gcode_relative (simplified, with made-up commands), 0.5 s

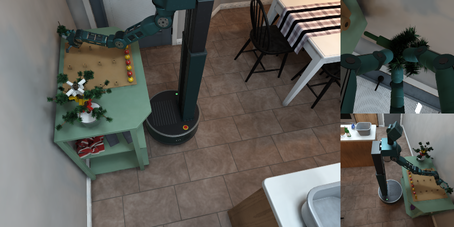R 733 -334 958, 58 -80 -17, 1 -20 98, 18, tips 0 -16 152, 16 9 152, -16 9 153. Base. Camera 288 1121 2048, -12 -52 -85, -98 20 2

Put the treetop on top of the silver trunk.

G91 G1 X0.1 Y0.0 Z49.2 A0.0 B0.0 C0.0 S3.8
M100 (index) -1.1 0.4 0.5
M100 (middle) 1.1 0.4 -0.3
